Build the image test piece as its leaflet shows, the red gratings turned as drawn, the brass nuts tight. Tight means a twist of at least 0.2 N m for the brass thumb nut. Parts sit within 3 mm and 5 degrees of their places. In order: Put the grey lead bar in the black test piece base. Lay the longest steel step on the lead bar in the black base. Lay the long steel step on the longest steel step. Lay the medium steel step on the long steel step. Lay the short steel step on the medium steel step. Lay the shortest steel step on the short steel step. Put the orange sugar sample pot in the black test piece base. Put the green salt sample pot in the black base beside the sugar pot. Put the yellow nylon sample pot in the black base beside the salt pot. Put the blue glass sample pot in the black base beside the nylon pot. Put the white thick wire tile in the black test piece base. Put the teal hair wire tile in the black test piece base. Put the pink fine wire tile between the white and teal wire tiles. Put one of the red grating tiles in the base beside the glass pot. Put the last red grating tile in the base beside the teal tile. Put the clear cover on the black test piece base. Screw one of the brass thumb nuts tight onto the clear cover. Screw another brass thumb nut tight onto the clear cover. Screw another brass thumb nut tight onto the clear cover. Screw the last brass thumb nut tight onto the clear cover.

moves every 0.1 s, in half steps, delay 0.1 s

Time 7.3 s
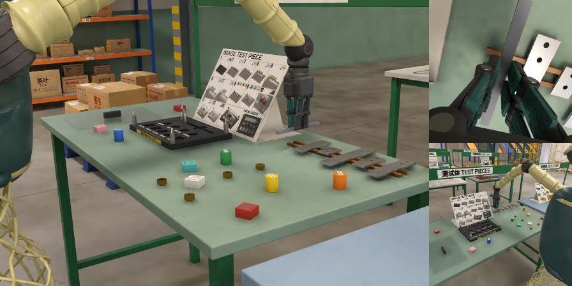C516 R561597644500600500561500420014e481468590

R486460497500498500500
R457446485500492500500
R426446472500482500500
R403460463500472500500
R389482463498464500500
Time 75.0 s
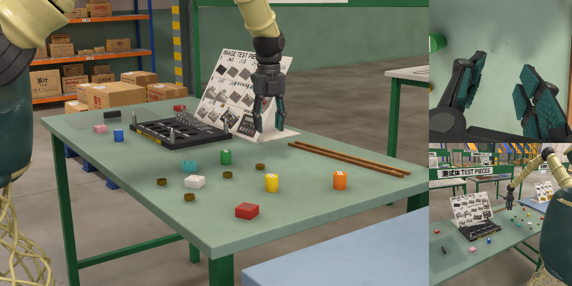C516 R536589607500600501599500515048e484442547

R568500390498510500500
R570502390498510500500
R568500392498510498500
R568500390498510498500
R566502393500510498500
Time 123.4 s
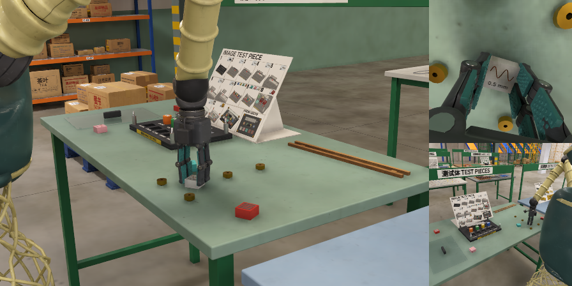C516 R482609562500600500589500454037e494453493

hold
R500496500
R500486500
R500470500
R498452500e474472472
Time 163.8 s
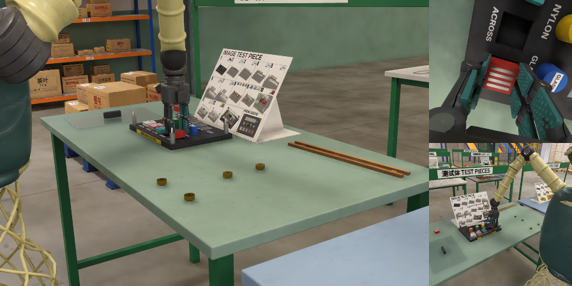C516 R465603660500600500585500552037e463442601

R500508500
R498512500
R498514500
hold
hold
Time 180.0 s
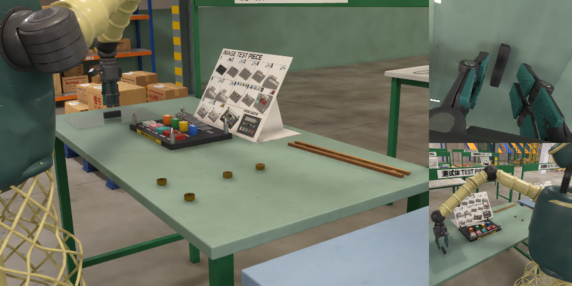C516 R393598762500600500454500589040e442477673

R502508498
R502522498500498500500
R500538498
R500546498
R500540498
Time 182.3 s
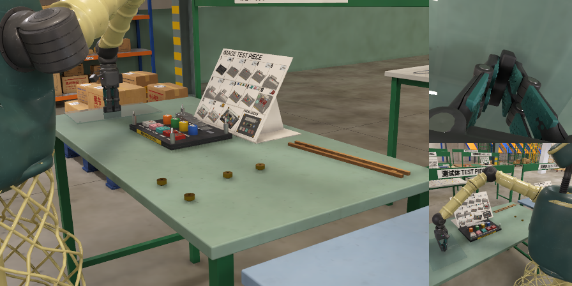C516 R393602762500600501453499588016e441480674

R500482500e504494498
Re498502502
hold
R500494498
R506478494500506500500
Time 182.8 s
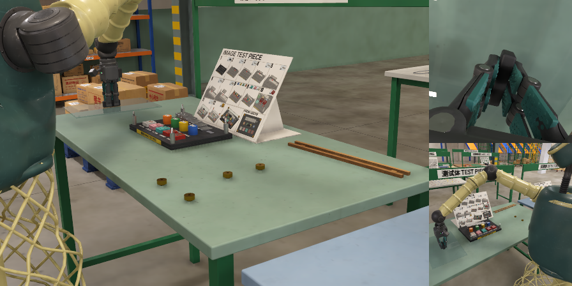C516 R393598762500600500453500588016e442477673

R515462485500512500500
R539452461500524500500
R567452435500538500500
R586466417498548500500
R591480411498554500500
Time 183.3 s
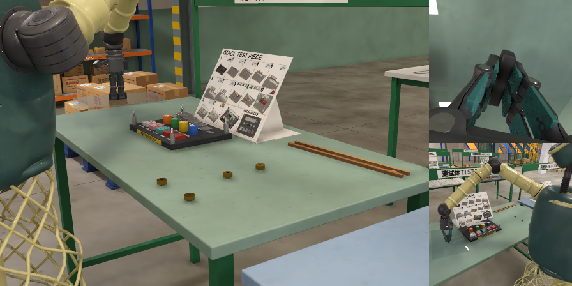C516 R403589751500600501475499597016e448465666

R593488410498558500500
R593488408498562500500e539438437
R593488408498562500500
R593488408498562500500
R593488408498562500500
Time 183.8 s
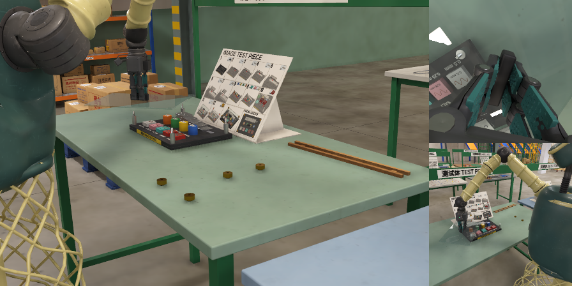C516 R429587727499600501533499595016e459446648

R591488409498560498500
R593490408498558498500
R591490409498554500500
R591496411498546500500
R584504419498536498500e526482454
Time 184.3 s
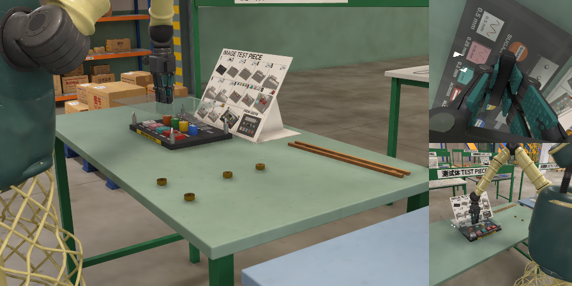C516 R454585702499600501578500563016e464432631

R554518448498520498500
R522526478
R504520496498500498500
R498504500
hold
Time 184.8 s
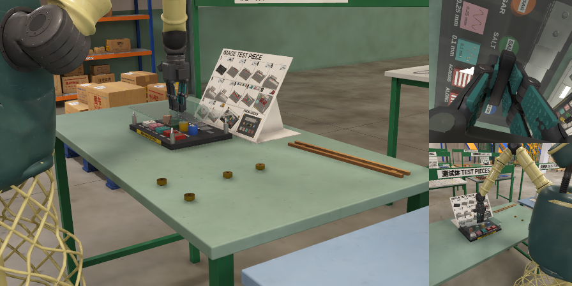C516 R464590692500600500585500552016e468432626

hold
R500502500
R500506500
R498506498
R498504498
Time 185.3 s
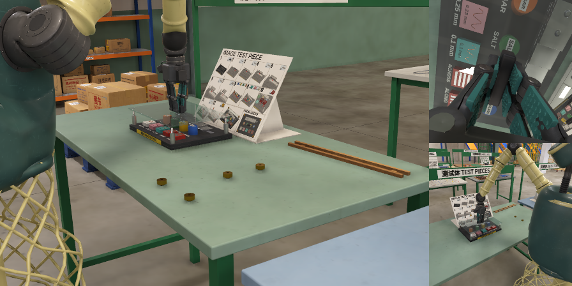C516 R464591692500600500585500552016e468432627

R500504500
R500504500
R498508500
R498514500
R500516498
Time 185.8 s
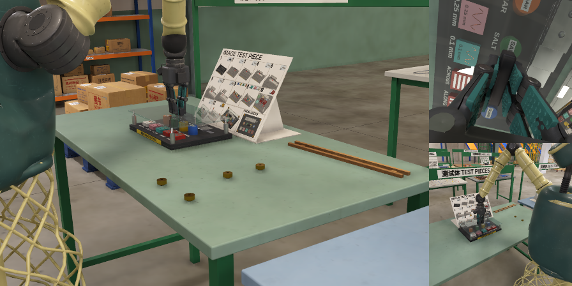C516 R464594692499600500585500552016e468434629

R500512498
R500506498500500500500
hold
hold
R500500498500500500520
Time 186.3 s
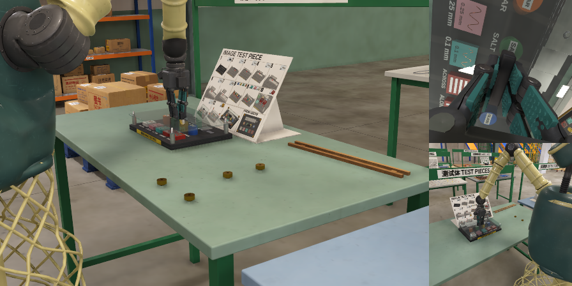C516 R464596692500600500585500552016e468435631

hold
hold
hold
hold
hold
R498480500
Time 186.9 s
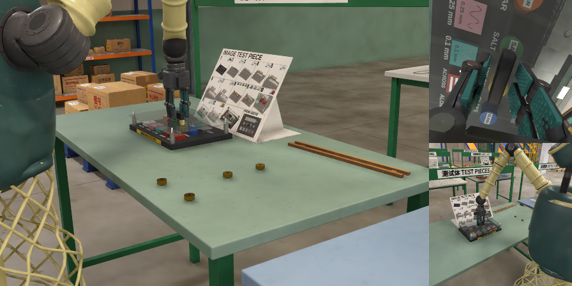C516 R464597692500600500585500552036e468435631

R502460496
R511448467
R523450434500498500508
R535472403500494500500
R541498384500494500500
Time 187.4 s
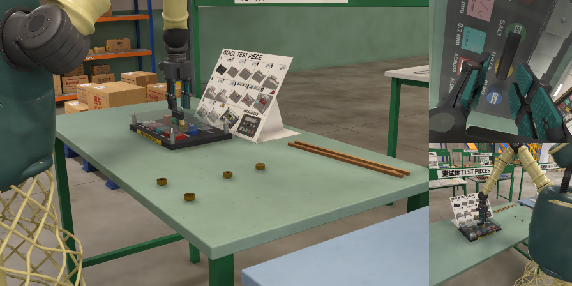C516 R466587685500600501585500552039e469428620

R547512378498494500500
R551514380498492500500
R555512379498492500500
R559512381498492500500e538494423
R561512385498492498500e536498421
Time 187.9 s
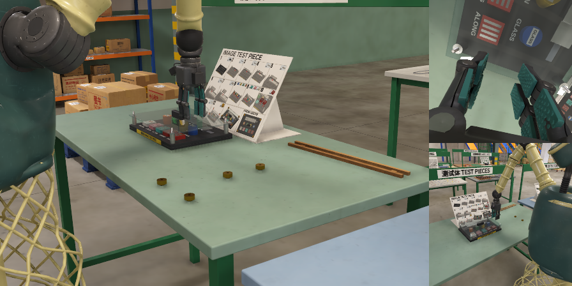C516 R480589652499600501581500558044e478423599

R561514385498492498500e534500421
R559512385498492498500e530500419
R557512383498492498500
R551512378498492498500
R540512374498492498500
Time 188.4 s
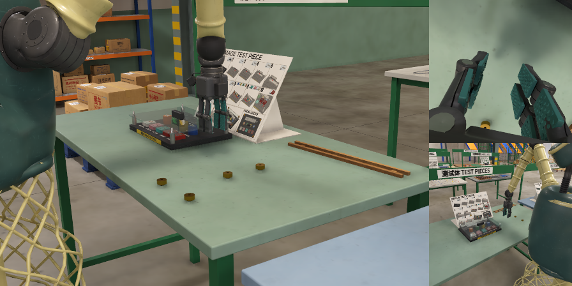C516 R496592620499600501576500564044e488423575

R530512371498492498500
R520512370498492498500
R514516373498494498500
R509524385498496498500e496498502
R506532427e506506554
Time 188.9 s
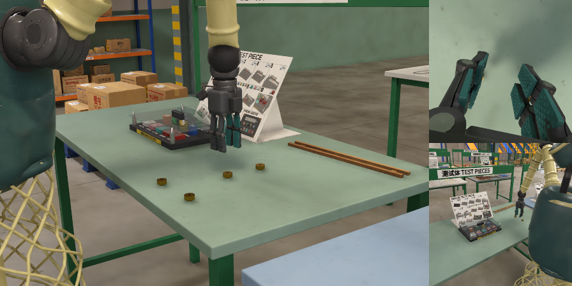C516 R503597585499600502572500570044e490424552

R506532471496498498500e516514575
R503520492e513512559
R502506496e504504528
Re499500510
hold
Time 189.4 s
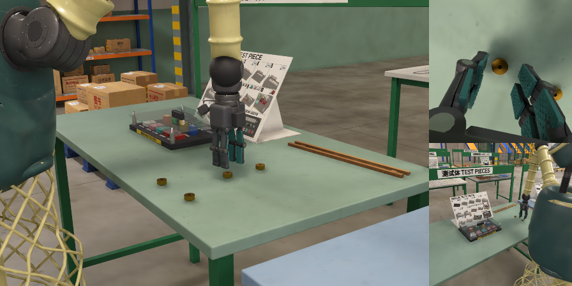C516 R504603575499600500571500571044e493426563

hold
hold
hold
R496506500
R496516502
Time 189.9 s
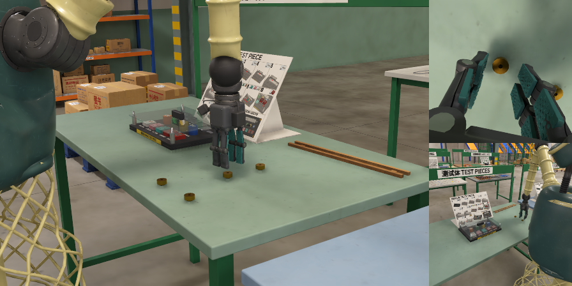C516 R504603575499600500571500571044e493426563

R496528504
R496536504
R496532502
R498520500
R498508498
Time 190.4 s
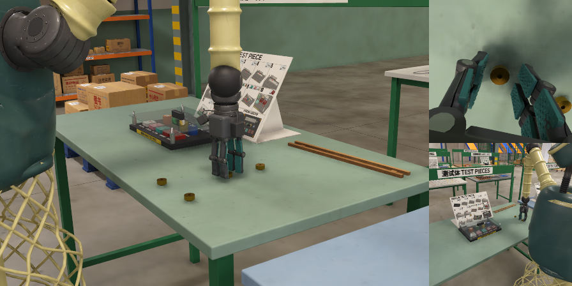C516 R503610576499600500571501571044e496433582

hold
hold
R500500502500500500460
R500500502500500500460
R498498500500500500460
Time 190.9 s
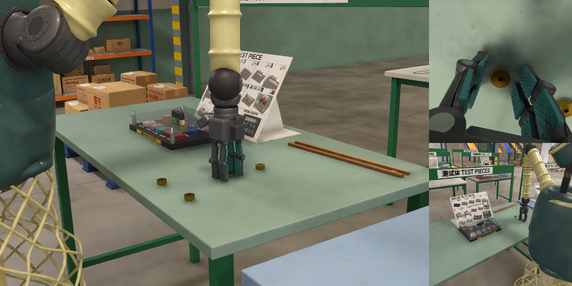C516 R503612576500600500571500571043e497434584

R498498500500500500472
hold
hold
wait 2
R498496500
R498486500
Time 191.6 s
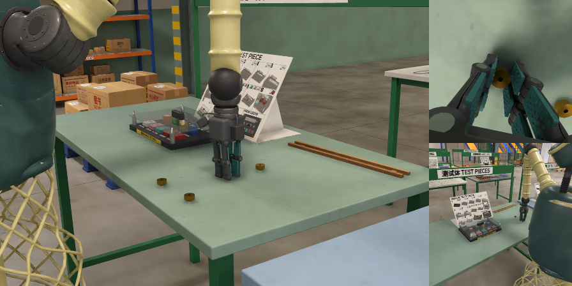C516 R503612576499600500571500571020e497434584

R500472500
R500456498
R500446498
R498456500e470466428
R498480500e482484481
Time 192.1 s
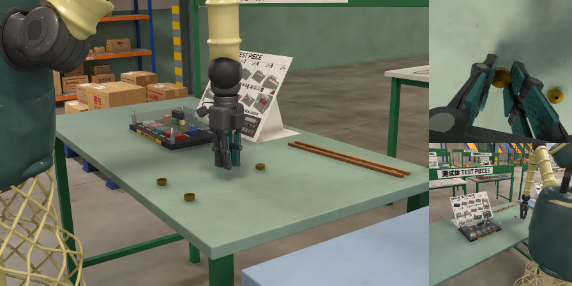C516 R503603576500600500571500571020e492426564

Re496498500
Re502500498
Re502500500
Re500500500
Re498500500
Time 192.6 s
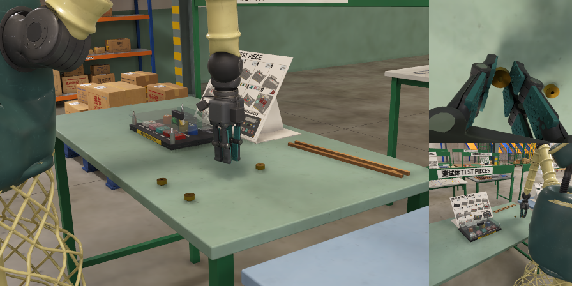C516 R503600576499600500571500571020e490424562

Re498500500
R498492506500498500500
R495480514500492500500
R485474539500478498500
R476474576500462498500
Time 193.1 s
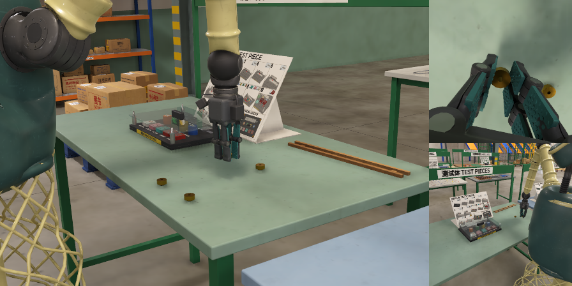C516 R503598577499600500569500573020e489422560

R466476603500450500500
R459480612500440502500
R452482608502430502500
R446482605502426502500
R438482603502426502500
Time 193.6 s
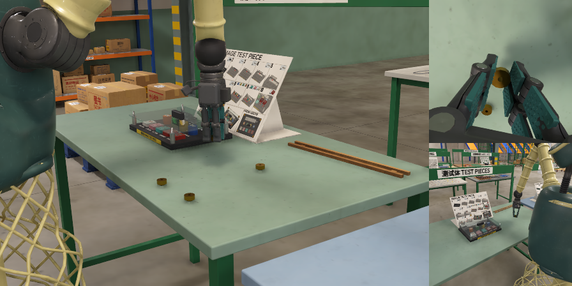C516 R493592603500600499525501597020e485420569

R434484601502426502500
R429484596502428502500
R423484594502430502500e517518533
R421486590502438502500e511518543
R420488584502448502500e504516554
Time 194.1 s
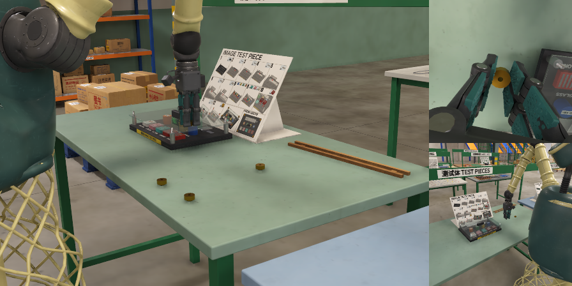C516 R475588630500600499457501590020e486423578

R433498565502462502500e498514554
R459514539502480502500
R481518518502492502500
hold
hold
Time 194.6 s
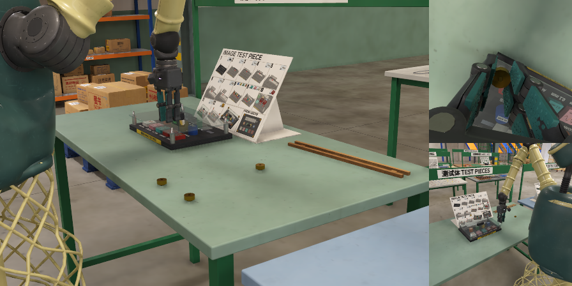C516 R461589644500600500433500574020e485425593

R500498500
hold
hold
R504512506
R509520511
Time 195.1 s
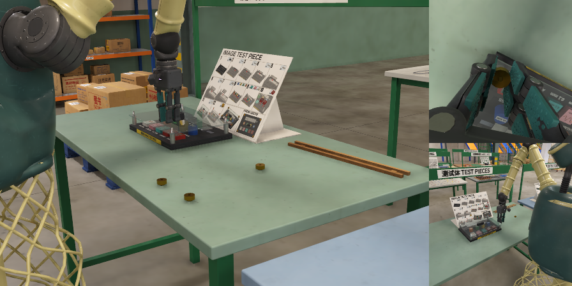C516 R461589645500600500433500574020e485426593

R507520510
R500514504
R498510500
R498506500
R500506500
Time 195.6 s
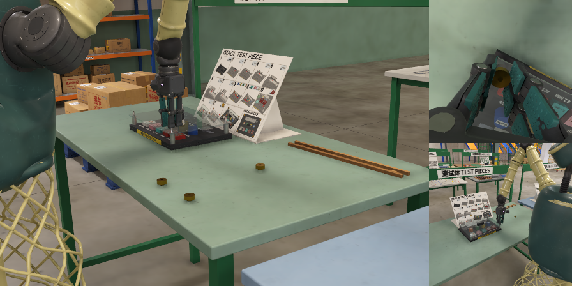C516 R462593646500600500433500574020e485428599

R500508500
R498512500
R498512500
R500508500
hold
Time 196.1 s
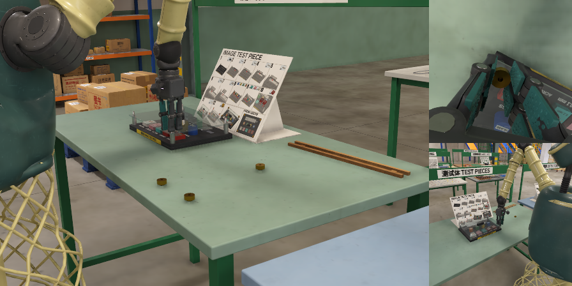C516 R462596646500600500433500574020e484429602

hold
R500504500500550500500
R500502500500600500500
R498502502498616500500
R500502502498618500500
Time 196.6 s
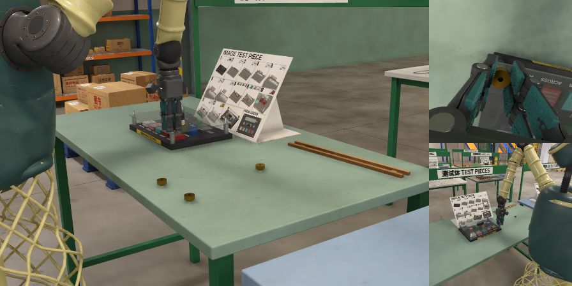C516 R462596646500600501463499593020e477426607

R500502500500616500500
R500502502500618498500
R500502502498618498500
R500502502500618500500
R500502502500618500500
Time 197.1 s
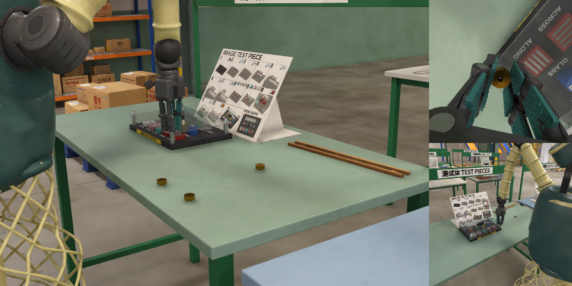C516 R462596646500600500568500574020e460422619

R500502502500618500500
R500502502500620500500
R500502502500618500500
R500502502500618500500
R502502502500618500500
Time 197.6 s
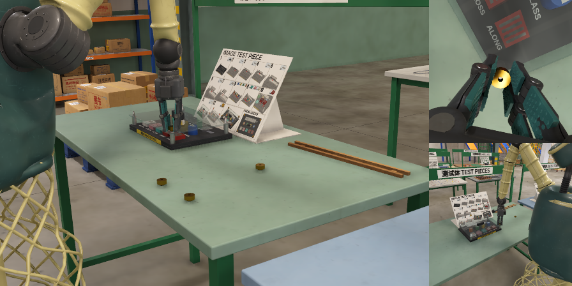C516 R462596646500600500596500470020e451421625

R502502502500618500500
R502502500500616500500
R502502500500618500500
R502502500500618500500
R502502500500618500500
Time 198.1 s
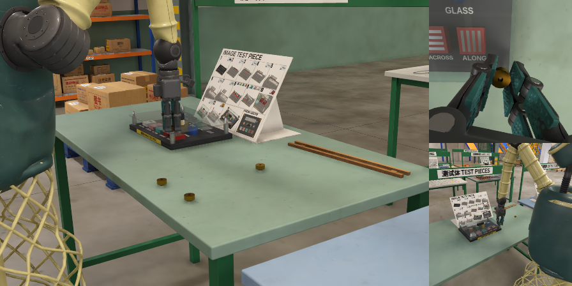C516 R462596646500600500515500401020e444421629

R502502500500618500500
R502502500500618498500
R500502500500618498500
R500502500500618500500
R500502500500610500500
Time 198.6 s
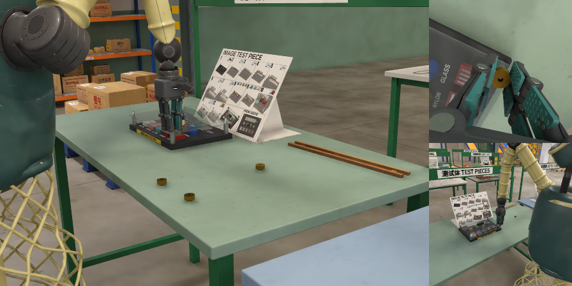C516 R462596646500600500418500443020e434422636

R500502500500568498500
R500502500500524498515
R502502500500506500513
R500500500500492500500
R498498500500450500500
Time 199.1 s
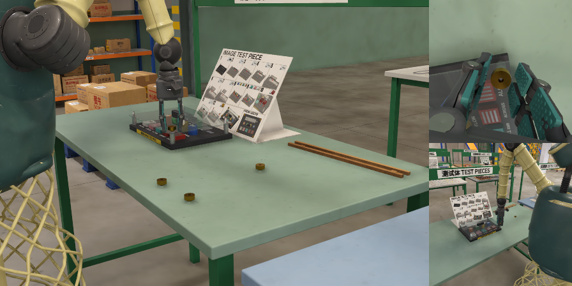C516 R462597646500600500400500493035e425425641

R498498500500406500500
R502498500500386500500
R502500500500382500500
R498500500500384500500
R498498500498384500500
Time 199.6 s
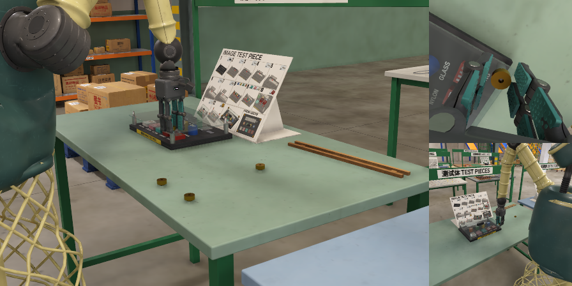C516 R462596646500600500438500422033e437422634

R500498500500384500500
R500500500500384500500
R500500500500384500500
R498498502500386500500
R498498500500384500500
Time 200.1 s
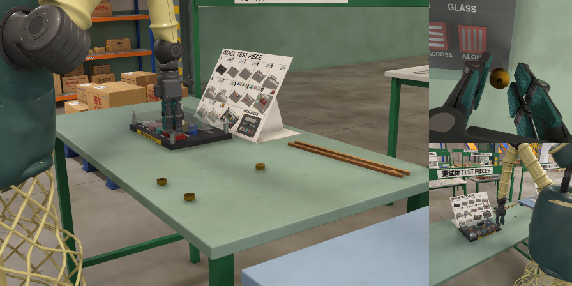C516 R462596646500600500543500410033e446421628

R500500500500384500500
R500500500500386500500
R500500500500384500500
R498498500500384500500
R498498500500386500500
